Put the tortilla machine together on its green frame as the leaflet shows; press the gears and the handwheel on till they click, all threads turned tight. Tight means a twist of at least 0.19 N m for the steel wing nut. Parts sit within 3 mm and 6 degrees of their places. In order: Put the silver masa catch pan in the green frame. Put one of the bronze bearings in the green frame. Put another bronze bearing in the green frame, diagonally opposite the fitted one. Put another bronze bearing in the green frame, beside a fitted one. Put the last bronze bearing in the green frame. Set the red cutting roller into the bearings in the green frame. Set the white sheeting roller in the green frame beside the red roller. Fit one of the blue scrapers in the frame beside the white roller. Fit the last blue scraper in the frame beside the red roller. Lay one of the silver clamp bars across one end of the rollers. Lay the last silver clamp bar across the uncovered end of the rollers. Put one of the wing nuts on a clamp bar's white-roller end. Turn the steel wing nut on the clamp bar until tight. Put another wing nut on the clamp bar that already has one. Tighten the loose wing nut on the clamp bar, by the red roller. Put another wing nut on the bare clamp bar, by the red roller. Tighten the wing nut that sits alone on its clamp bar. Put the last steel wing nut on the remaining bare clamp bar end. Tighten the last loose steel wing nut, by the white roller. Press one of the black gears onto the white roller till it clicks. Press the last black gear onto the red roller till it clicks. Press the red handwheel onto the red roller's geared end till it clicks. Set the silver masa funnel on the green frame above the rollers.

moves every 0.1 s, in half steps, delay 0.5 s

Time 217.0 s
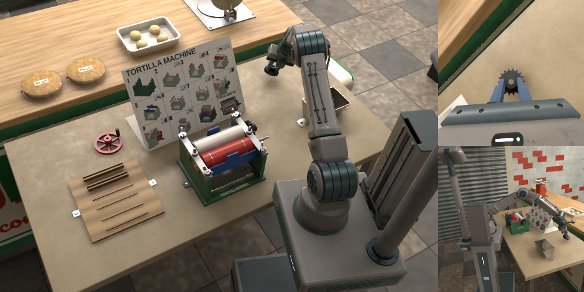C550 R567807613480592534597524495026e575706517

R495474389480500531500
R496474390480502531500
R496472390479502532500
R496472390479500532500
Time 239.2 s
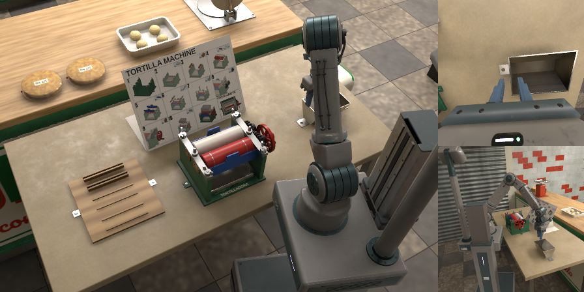C550 R597797553500600500587500549028e573679493

R500540500
R502540499
R500538500
R500532500
R500526500
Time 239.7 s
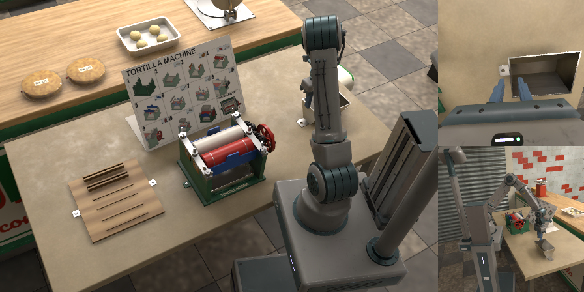C550 R597800553500600500587500549028e573680495

R500516500
hold
hold
R500498500501500502472
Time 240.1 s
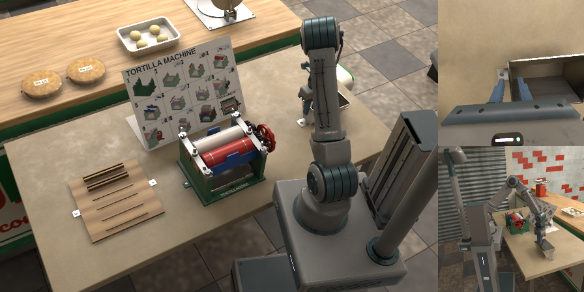C550 R597809553500600500587499549028e574684500

hold
R500500500500500500500
R500500500
hold
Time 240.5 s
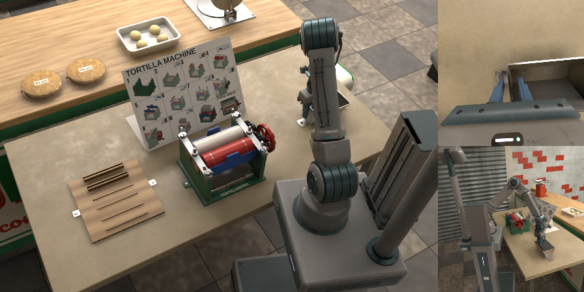C550 R597812553500600500587500549028e574687502

hold
R500478500
R500454500
R501422502
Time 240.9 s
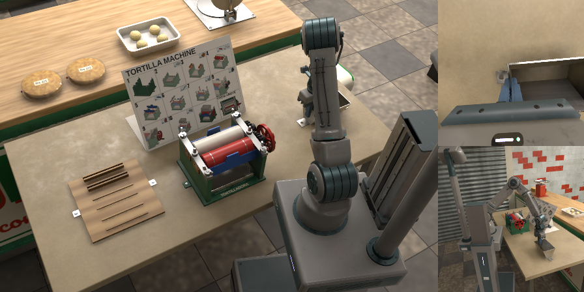C550 R597812553500600501587500549003e575686502

R500402500
R495392496
R485394489
R466406475
